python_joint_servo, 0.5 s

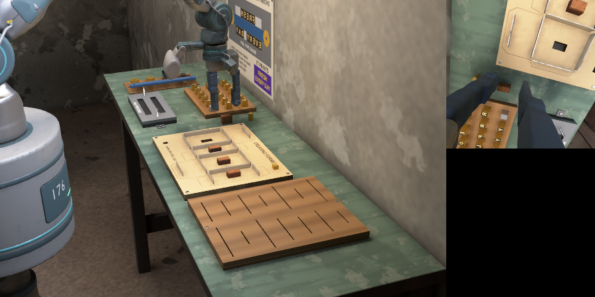R joints -46 50 88 -1 42 -66, 458 448 55, 0 -1 -100, -92 -40 0, 43. Torso joints 268. Base. Camera 681 -1115 651, -12 90 -42, 99 12 -3
arm.servo_j([-0.811, 0.871, 1.538, -0.011, 0.732, -1.160])
arm.gripper.move(0.043)
torso.move(0.268)
base.move(0.000, 0.000, 0.000)

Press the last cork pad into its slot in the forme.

arm.servo_j([-0.849, 0.942, 1.428, -0.004, 0.760, -1.122])
